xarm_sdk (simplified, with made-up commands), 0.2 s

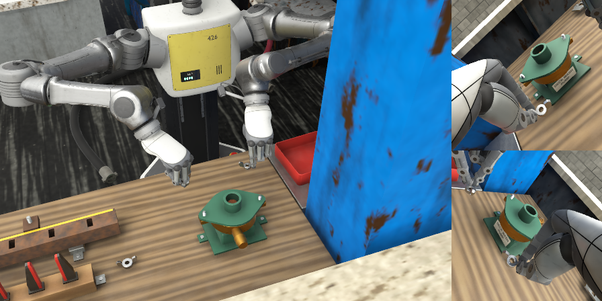R 643 -223 113, 8 4 -100, 84 54 9, 0, tips 17 39 134, 19 54 135, 7 48 68, -11 46 60. L 638 -25 111, 9 -2 -100, -97 23 -9, 0, tips 17 -40 134, 19 -55 136, 7 -48 69, -11 -45 61. Base. Camera 1427 -383 913, -71 25 -66, 35 94 -2
right.set_servo_cartesian([643.3, -223.4, 113.3, 174.9, 0.6, 122.9])
right.set_gripper_position(0)
right.move_thumb(16.7, 39.2, 134.2)
right.move_index(19.0, 54.0, 135.3)
right.move_middle(6.6, 48.1, 68.1)
right.move_ring(-10.7, 46.0, 60.3)
left.set_servo_cartesian([638.1, -25.5, 110.7, -174.8, 0.2, -103.6])
left.set_gripper_position(0)
left.move_thumb(16.9, -40.5, 133.9)
left.move_index(18.7, -55.3, 135.6)
left.move_middle(7.0, -47.5, 69.0)
left.move_ring(-10.6, -44.9, 61.5)
base.move(0.0, 0.0, 0.0)

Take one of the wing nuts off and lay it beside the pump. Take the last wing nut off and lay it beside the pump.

right.set_servo_cartesian([636.5, -224.5, 66.7, 175.4, 0.1, 123.0])
right.move_thumb(19.7, 62.2, 125.2)
right.move_index(22.0, 31.9, 125.4)
right.move_middle(6.6, 47.6, 68.5)
left.set_servo_cartesian([631.8, -24.8, 65.7, -175.4, 0.0, -104.4])
left.move_thumb(19.9, -62.5, 124.9)
left.move_index(21.9, -31.6, 124.7)
left.move_middle(7.0, -47.9, 68.0)
left.move_ring(-10.6, -46.4, 60.3)
base.move(0.2, 0.0, 0.0)
